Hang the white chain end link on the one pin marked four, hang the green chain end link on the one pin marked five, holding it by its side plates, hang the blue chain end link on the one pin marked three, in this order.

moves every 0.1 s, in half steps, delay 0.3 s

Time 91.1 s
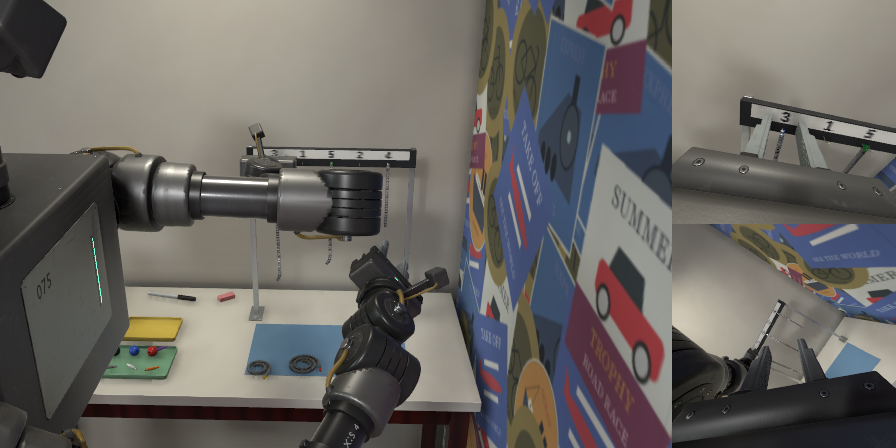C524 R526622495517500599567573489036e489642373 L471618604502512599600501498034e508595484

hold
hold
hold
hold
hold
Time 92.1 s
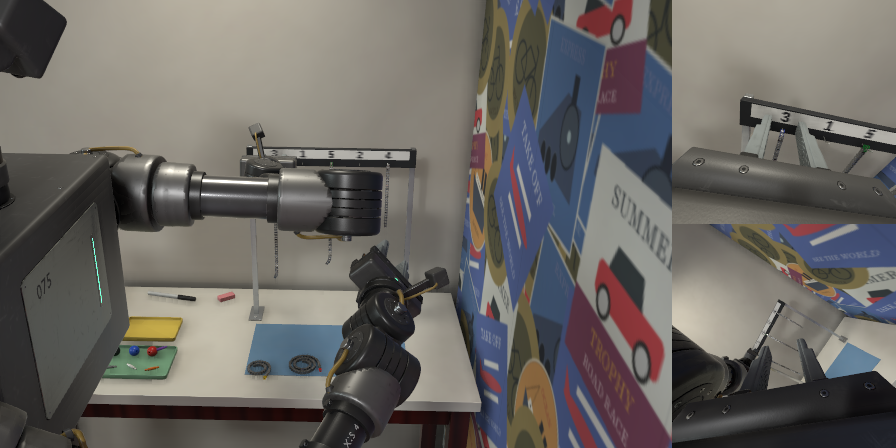C524 R526622495517500599567573489036e489642373 L471618604502512599600501498034e508595484

hold
hold
hold
hold
hold
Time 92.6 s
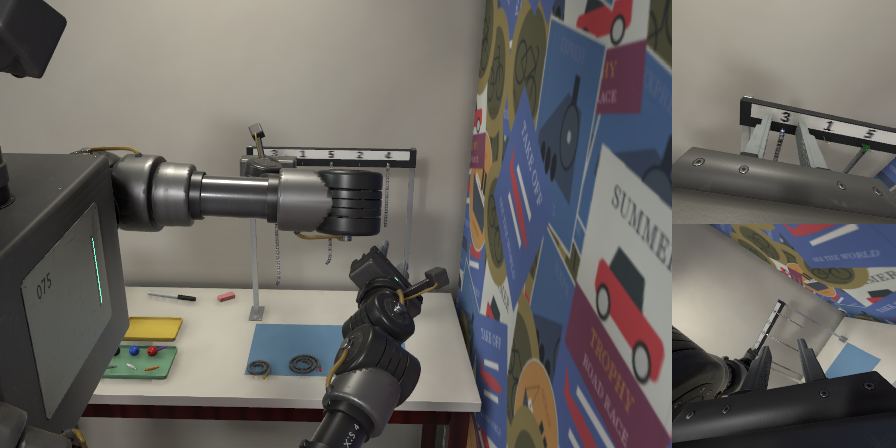C524 R526622495517500599567573489036e489642373 L471618604502512599600501498034e508595484

hold
hold
hold
hold
hold
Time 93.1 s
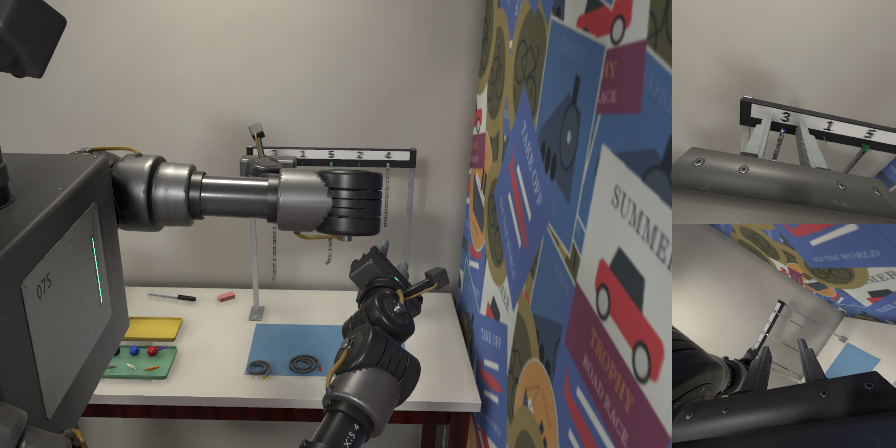C524 R526622495517500599567573489036e489642373 L471618604502512599600501498034e508595484

hold
hold
L499494484496502501500
L501488468490504499500
L509482453482508502500
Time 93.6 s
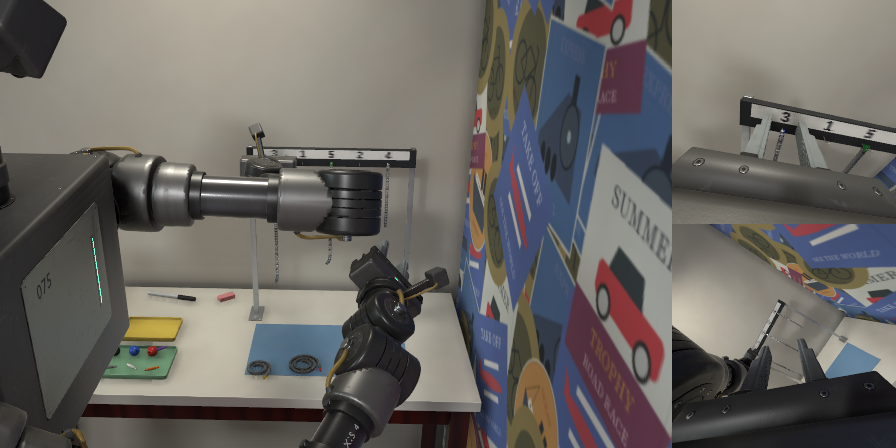C524 R526622495517500599567573489036e489642373 L471618604502512599600501498034e508595484

L519484446475510502503
L529488449469510504500
L539496457465512504503e446318498
L545498463465514504500e432328507
L545500463465514504500e429354509
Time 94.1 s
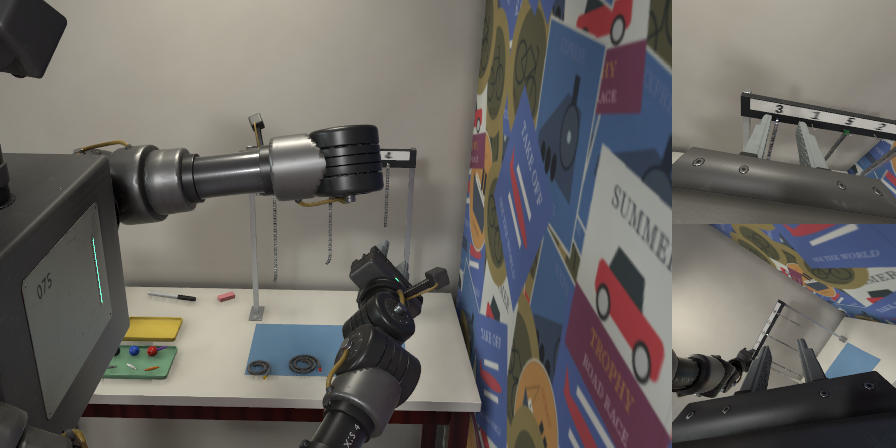C524 R527622495517500599567573489036e489642373 L473615594507526596600501492037e506577480

L542498465466514503500
L537496468471512503500
L528498474478508503503
L519498482485506503500
L511500491
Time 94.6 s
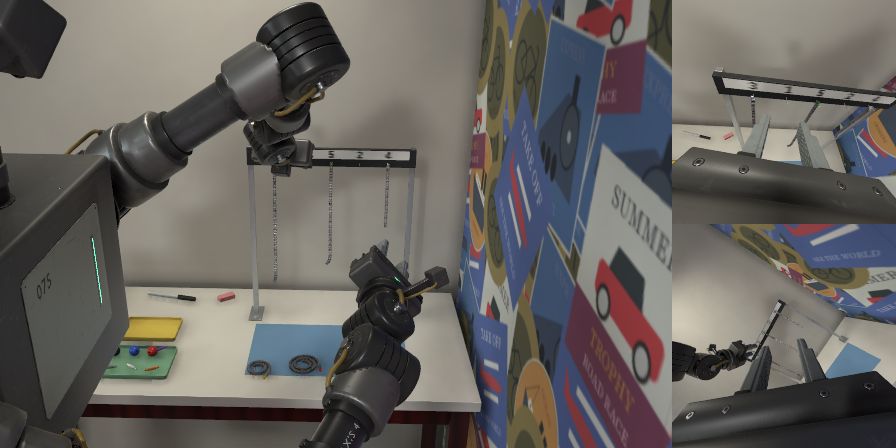C524 R526622495517500599568573489036e489642373 L483615585516552584598501481038e492540480

L503500498497502499500
L500500500
hold
hold
hold
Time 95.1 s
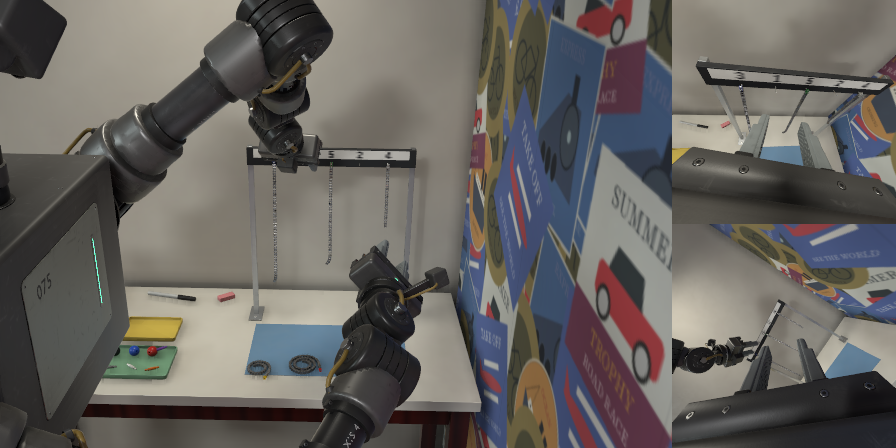C524 R527622495517500599567573489036e489642373 L487614582518560578597501477041e485531480

hold
hold
hold
hold
hold
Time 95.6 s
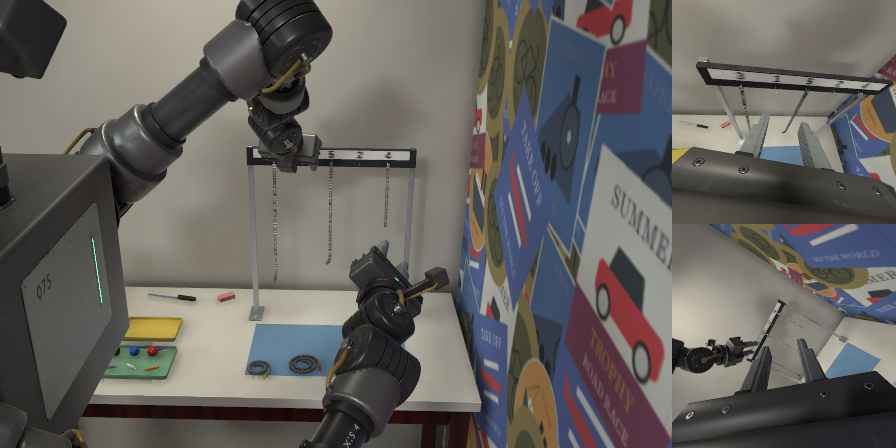C524 R527622495517500599567573489036e489642373 L487614582518560578597501477041e485531480

hold
hold
hold
hold
hold
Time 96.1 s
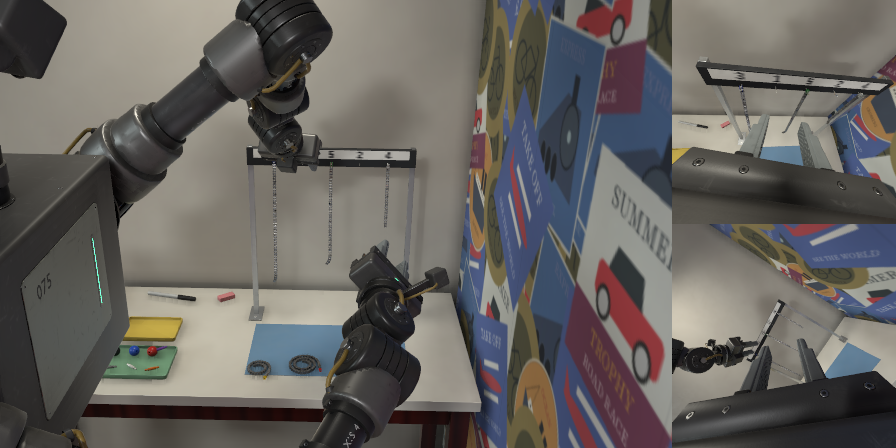C524 R526622495517500599567573489036e489642373 L487614582518560578597501477041e485531480

done
